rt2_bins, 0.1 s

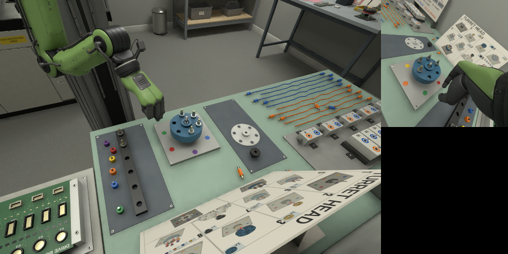R 420 -204 962, 0 0 -100, 98 -19 0, 8, tips 15 31 124, 16 63 125, 6 45 70, -10 41 65. Base. Camera 701 -514 1365, -30 60 -74, 87 49 5

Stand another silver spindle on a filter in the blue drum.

0 118 113 125 128 128 114 233 128 128 128 128 128 128 128 128 128 128 128 128 128 128 128
